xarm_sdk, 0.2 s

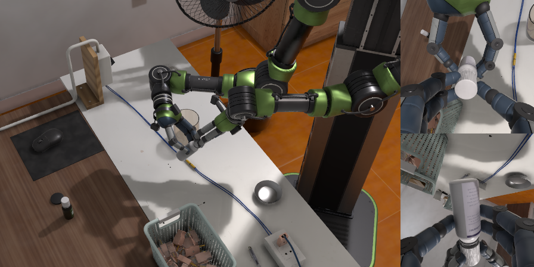R 312 -498 224, 48 72 -50, -87 31 -39, 26, tips 0 -22 144, 12 21 146, -12 21 146. L 307 -458 264, 17 -60 -79, -76 43 -49, 16, tips 0 18 144, 12 -17 146, -12 -14 146. Camera 1376 -243 1593, -63 -13 -77, -24 97 3
right.set_servo_cartesian([311.7, -497.7, 223.5, -142.3, 50.8, -78.7])
right.set_gripper_position(175)
right.move_thumb(0.0, -21.7, 144.3)
right.move_index(11.5, 21.5, 145.9)
right.move_middle(-11.5, 21.3, 146.3)
left.set_servo_cartesian([306.6, -458.0, 264.5, -148.1, -22.4, -133.0])
left.set_gripper_position(108)
left.move_thumb(0.0, 17.6, 144.1)
left.move_index(11.5, -17.1, 146.3)
left.move_middle(-11.5, -13.9, 145.8)

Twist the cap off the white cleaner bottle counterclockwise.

right.set_servo_cartesian([311.5, -497.8, 223.4, -142.3, 50.7, -78.7])
right.set_gripper_position(74)
right.move_thumb(0.0, 4.5, 133.1)
right.move_index(11.5, -1.5, 136.9)
right.move_middle(-11.5, -1.4, 138.1)
left.set_servo_cartesian([305.7, -457.2, 265.5, -169.1, -36.5, -92.6])
left.set_gripper_position(7)
left.move_thumb(0.0, -7.3, 132.1)
left.move_index(11.5, 6.9, 135.3)
left.move_middle(-11.5, 4.9, 137.8)
